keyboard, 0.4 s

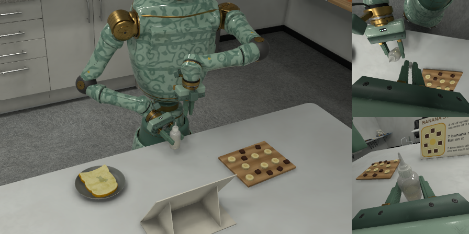R 63 1092 1493, 68 30 -67, -70 0 -71, 44. L 103 986 1536, -1 100 0, 92 1 40, 10. Base. Camera 1176, 3 55 83, 100 -6 0

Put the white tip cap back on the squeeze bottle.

R> d23 f30 w21 q4 x1 L> a6 f1 s4 x1
